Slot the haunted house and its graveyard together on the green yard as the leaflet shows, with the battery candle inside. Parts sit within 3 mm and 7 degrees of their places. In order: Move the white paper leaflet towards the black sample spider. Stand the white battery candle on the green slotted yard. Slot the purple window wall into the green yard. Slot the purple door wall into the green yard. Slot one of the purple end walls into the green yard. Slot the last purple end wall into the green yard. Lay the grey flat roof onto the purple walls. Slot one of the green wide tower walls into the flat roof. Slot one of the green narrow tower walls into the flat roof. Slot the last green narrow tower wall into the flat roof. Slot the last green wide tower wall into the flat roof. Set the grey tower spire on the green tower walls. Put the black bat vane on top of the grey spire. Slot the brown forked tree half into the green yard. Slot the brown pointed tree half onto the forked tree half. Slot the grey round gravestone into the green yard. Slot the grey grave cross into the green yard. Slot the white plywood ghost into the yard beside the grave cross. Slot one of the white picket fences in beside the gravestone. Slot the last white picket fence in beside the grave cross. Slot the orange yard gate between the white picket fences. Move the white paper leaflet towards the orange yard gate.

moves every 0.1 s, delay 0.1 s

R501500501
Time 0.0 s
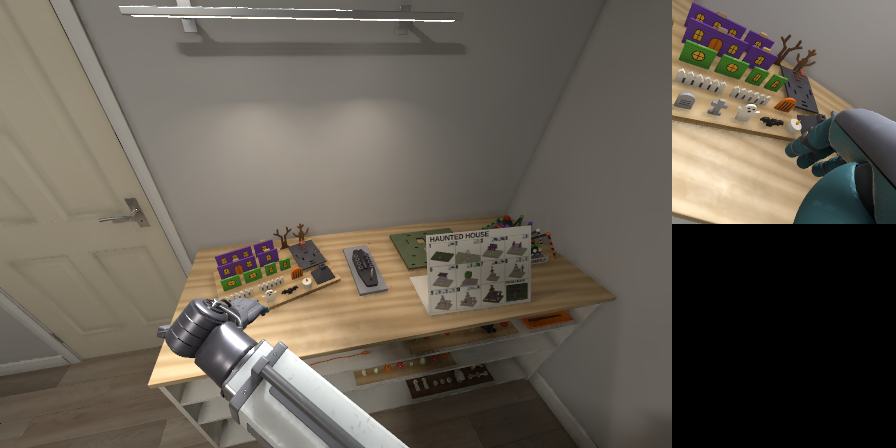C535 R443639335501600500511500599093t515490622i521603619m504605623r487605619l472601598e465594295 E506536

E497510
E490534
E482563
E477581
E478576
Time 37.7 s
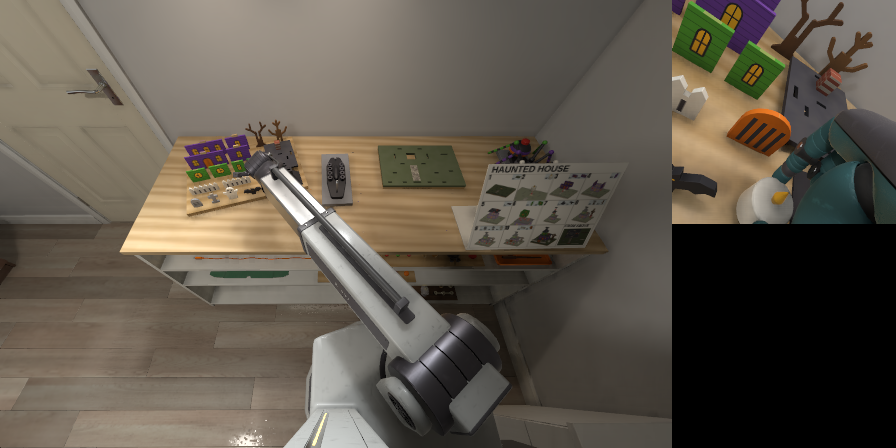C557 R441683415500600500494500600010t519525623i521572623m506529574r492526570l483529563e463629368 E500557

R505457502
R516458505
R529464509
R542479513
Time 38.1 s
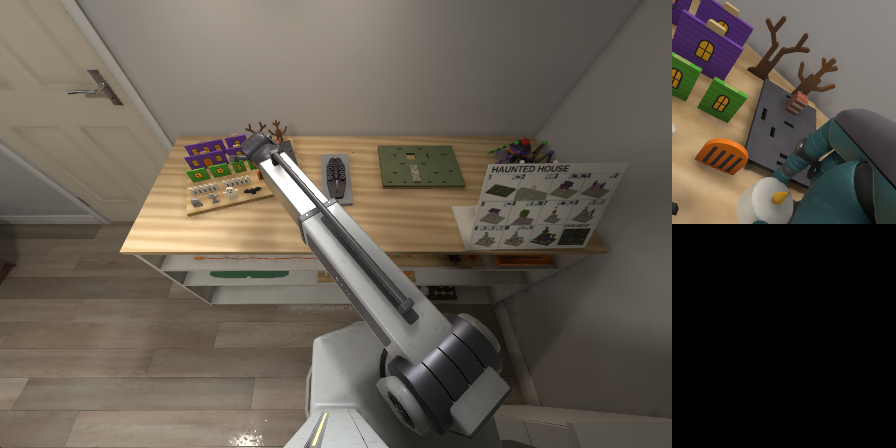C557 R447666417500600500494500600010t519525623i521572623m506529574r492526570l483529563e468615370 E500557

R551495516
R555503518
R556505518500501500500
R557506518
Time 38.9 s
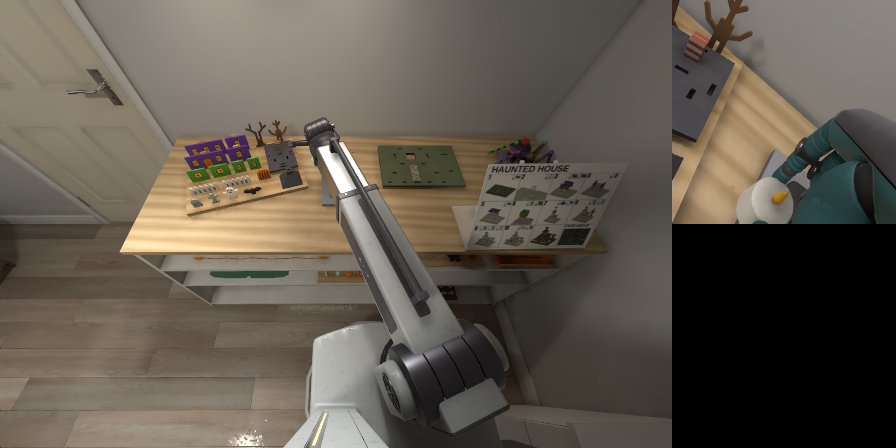C557 R491668431499600500495500600010t519525623i521572623m506529574r492526570l483529563e506617381 E500557

R556506518
R557506517500501499500
R556505517
R556505518
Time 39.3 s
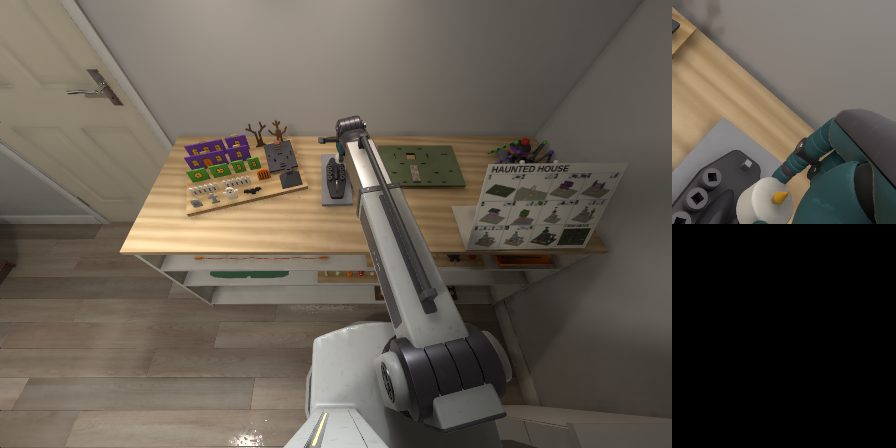C557 R514671439500600499496501600010t519525623i521572623m506529574r492526570l483529563e525619387 E500557

R556506518
R556506517501501500500
R556506517
R556506518
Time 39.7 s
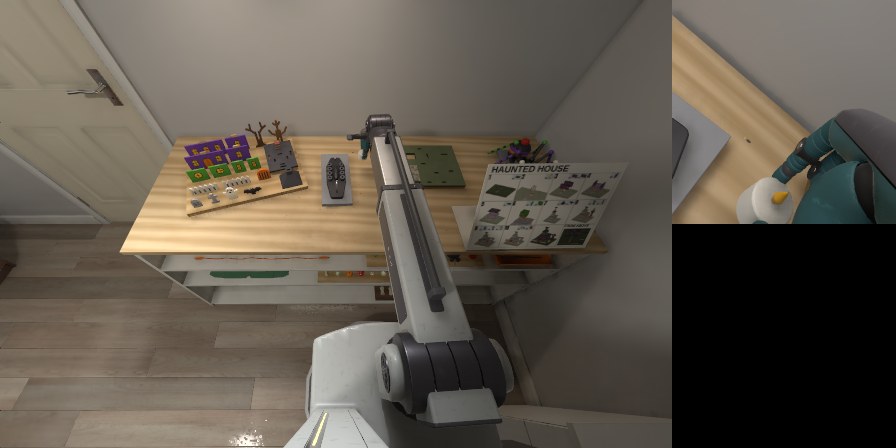C557 R537673446499600500497500600010t519525623i521572623m506529574r492526570l483529563e544621394 E500557

R556506518500501499500
R555505517
R556505517
R556506517500501500500
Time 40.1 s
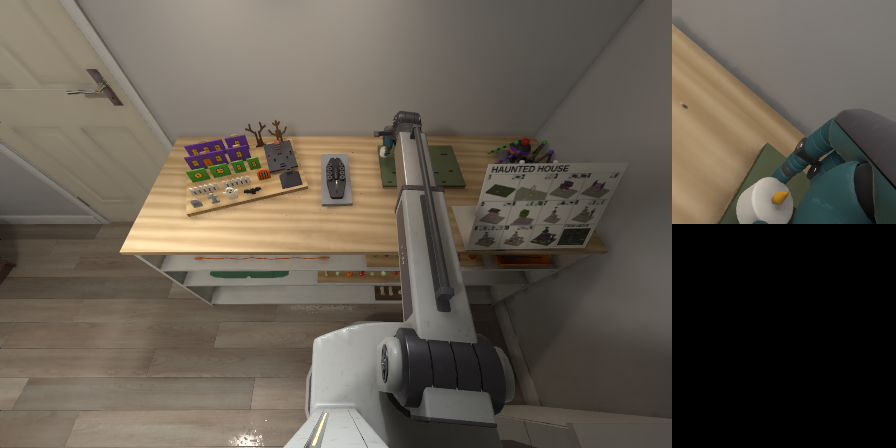C557 R560676454500600500497500600010t519525623i521572623m506529574r492526570l483529563e563623401 E500557

R554506517
R552506517
R546506515
R533509510
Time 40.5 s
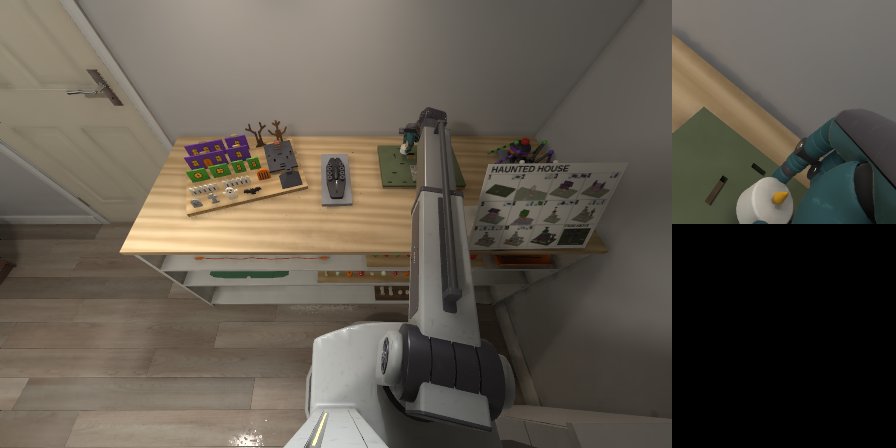C557 R581679461499600499498501600010t519525623i521572623m506529574r492526570l483529563e582625409 E500557

R519512506
R509511503
R503508501
R500505500
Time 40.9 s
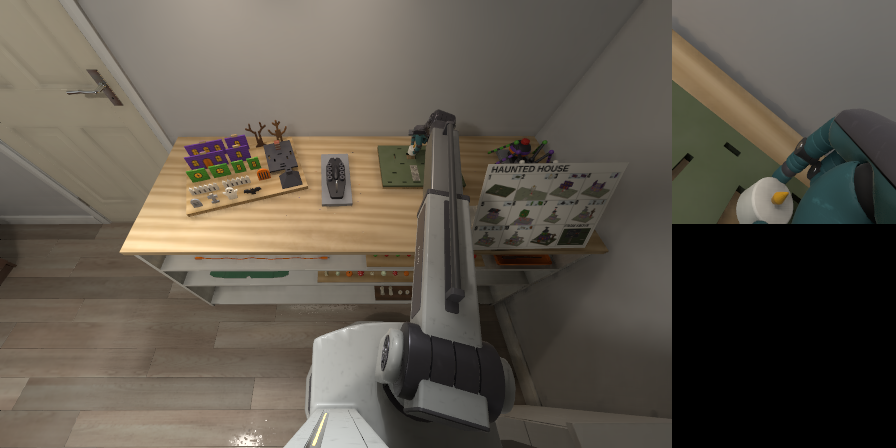C557 R586683462499600500498500600010t519525623i521572623m506529574r492526570l483529563e586629411 E500557

hold
hold
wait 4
R499499501
hold
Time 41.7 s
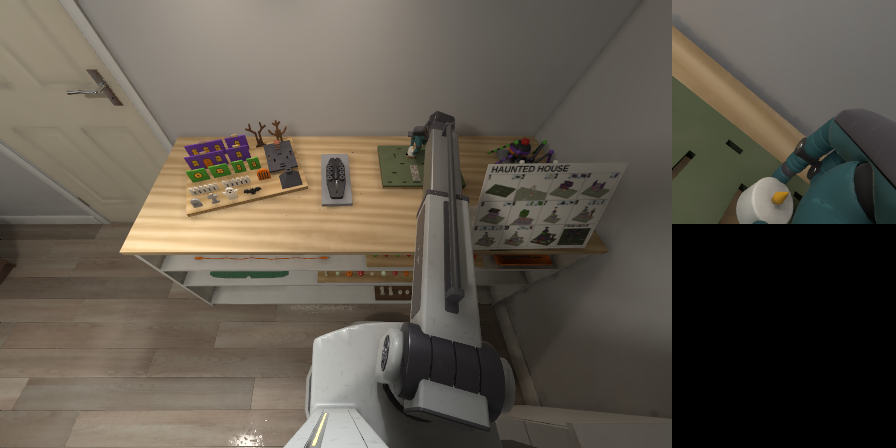C557 R586683462500600500498500600010t519525623i521572623m506529574r492526570l483529563e586630411 E500557

R500500500
hold
R501501500
R501504500
R501508499
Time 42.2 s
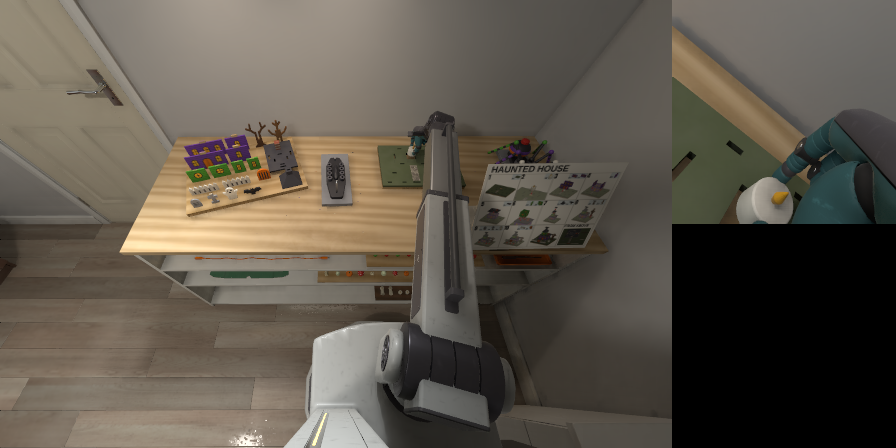C557 R586684462500600500498500600010t519525623i521572623m506529574r492526570l483529563e586630411 E500557

R501507499
R501505500
R500505500
R500507500
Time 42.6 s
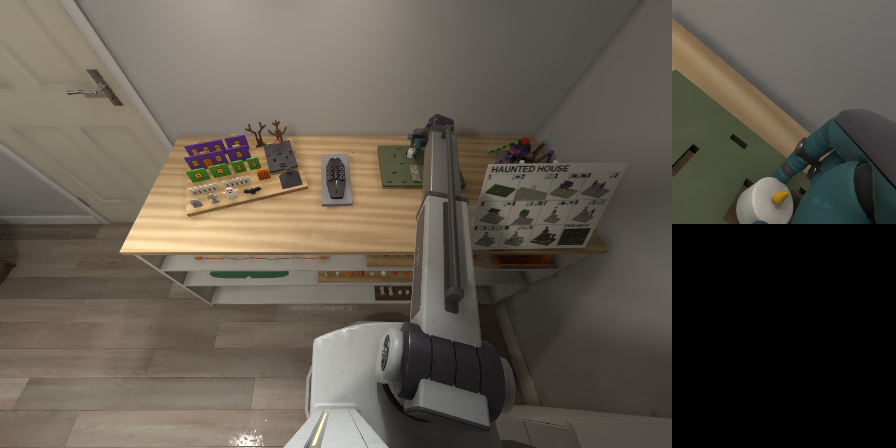C557 R586686462500600500498500600010t519525623i521572623m506529574r492526570l483529563e586633410 E500557

R500508500
R500507500
R500505500
hold
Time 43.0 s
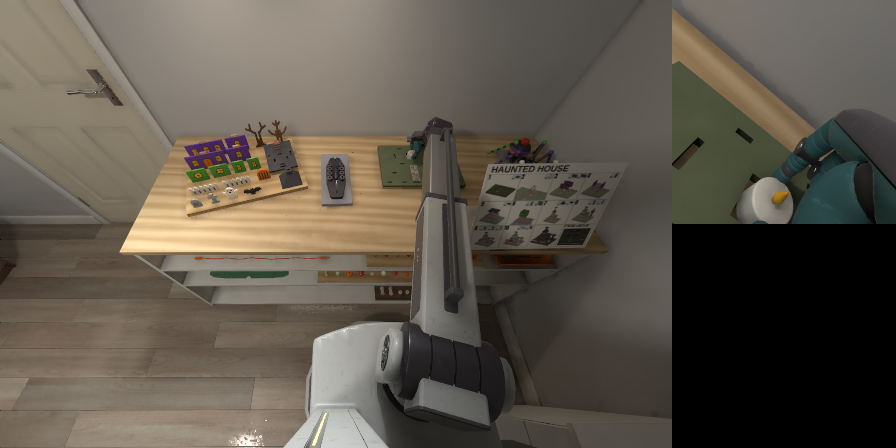C557 R586689462500600500498500600010t519525623i521572623m506529574r492526570l483529563e586635410 E500557

hold
hold
Rt504487500i500514500
Rt508486499i500518499
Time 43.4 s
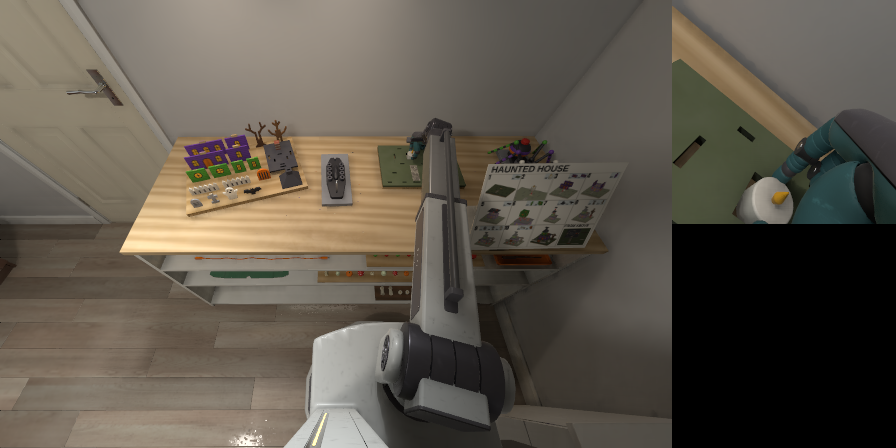C557 R586690462500600500498500600012t520524622i521573623m506529574r492526570l483529563e586635410 E500557

Rt509486499i499518499
Rt501495499i500507499
Rt495500500i500497500
Rt494502500i501494500
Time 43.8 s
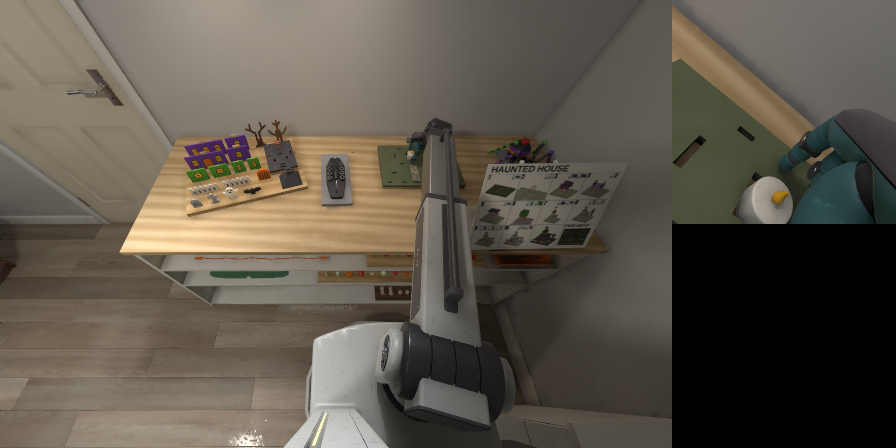C557 R586690462500600500498500600031t525512622i521588622m506529574r492526570l483529563e586635410 E500557

Rt496502500i500495500
hold
hold
R500488501
R500476500
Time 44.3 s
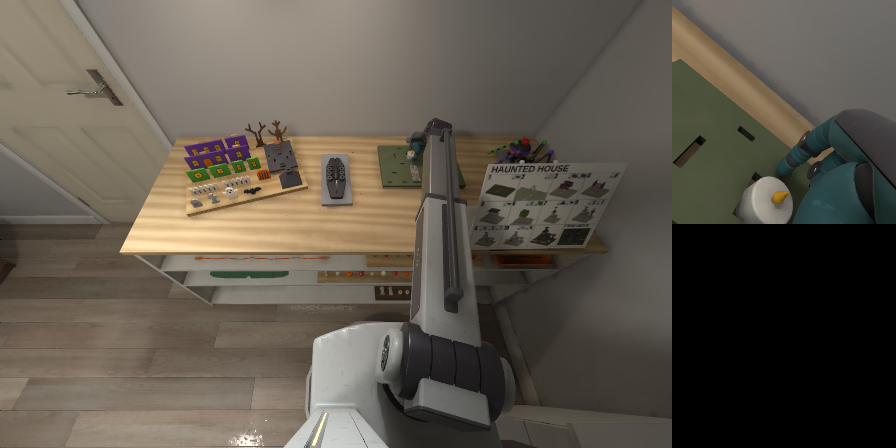C557 R586689462500600500498500600027t521514622i521583622m506529574r492526570l483529563e586634410 E500557

R500472500
R501476500
R501485500
hold
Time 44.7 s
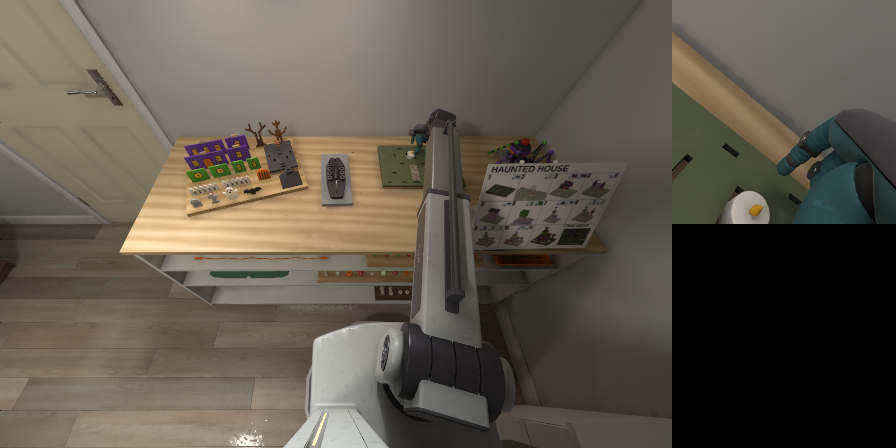C557 R586679462500600500498500600027t521514622i521583622m506529574r492526570l483529563e586625410 E500557

hold
hold
B501503500
B504512501
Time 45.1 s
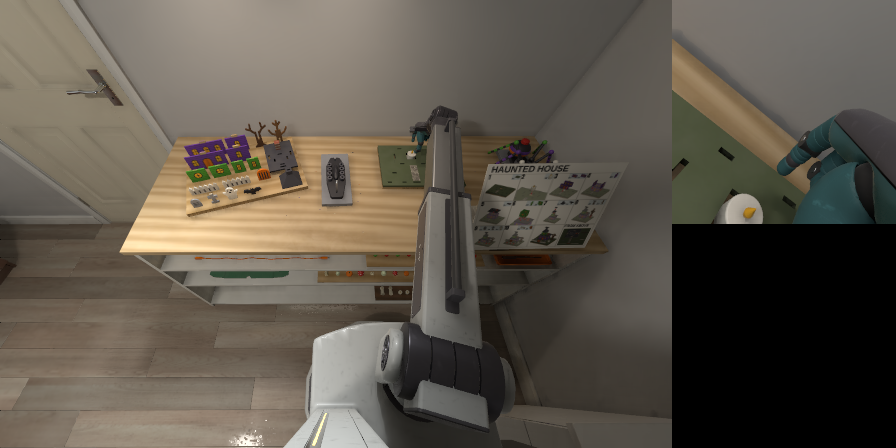C557 R586678462500600500498500600027t521514622i521583622m506529574r492526570l483529563e586625410 E500557

B508525501
B512538501
B515548501
B517556501
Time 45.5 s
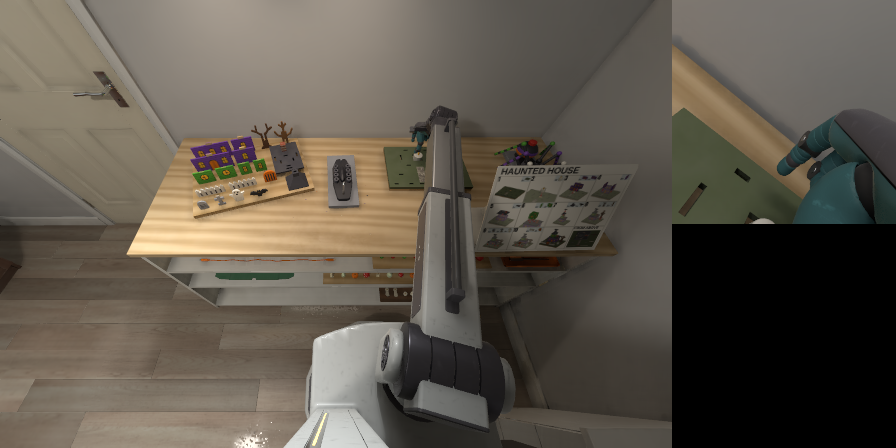C556 R579676466499600500498500600027t521514622i521583622m506529574r492526570l483529563e576623415 E500557

B519560501
B519561501
B518559501
B516554501
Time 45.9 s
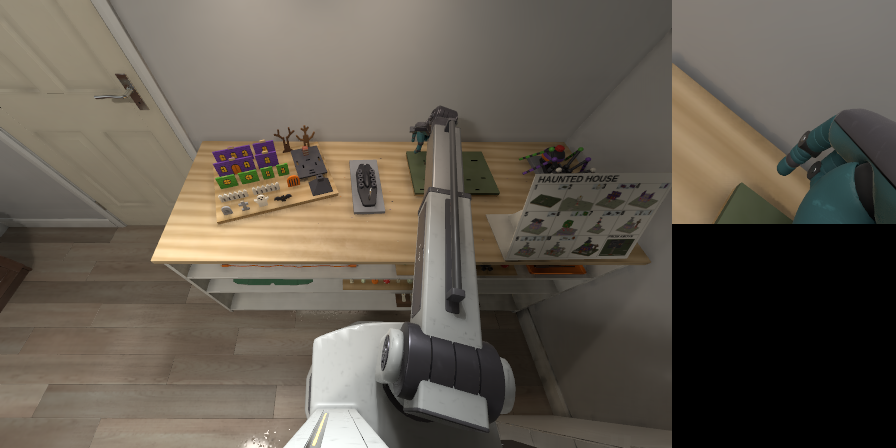C557 R570680469500600500499500600027t521514622i521583622m506529574r492526570l483529563e567627418 E500557

B514545501
B510533501
R502500500 B506518500
hold
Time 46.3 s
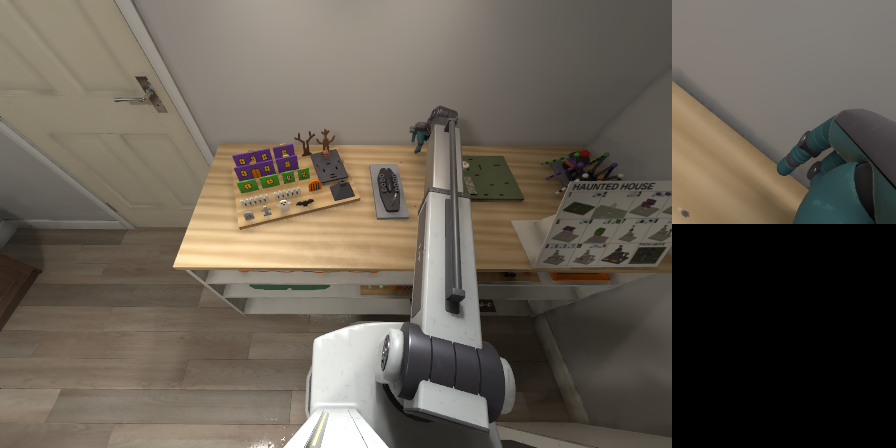C557 R581679467500600500500500600027t521514622i521583622m506529574r492526570l483529563e580626415 E500557

hold
hold
hold
hold
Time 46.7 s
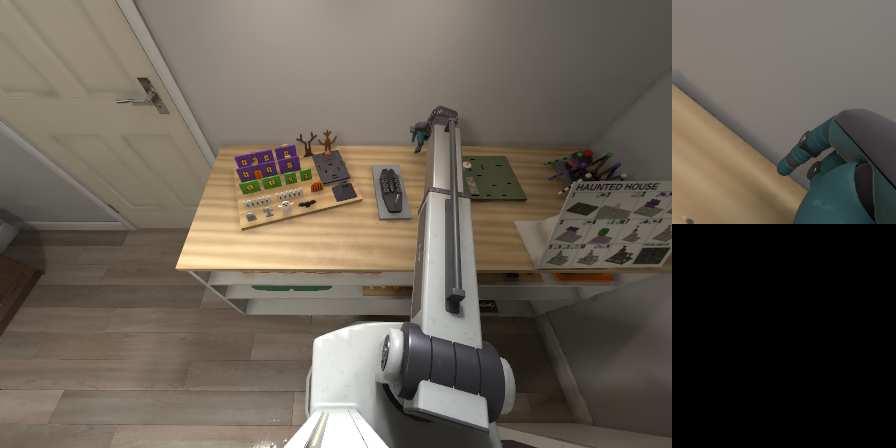C557 R583679467500600500500500600027t521514622i521583622m506529574r492526570l483529563e581626415 E500557

hold
hold
R499489500
R494479499
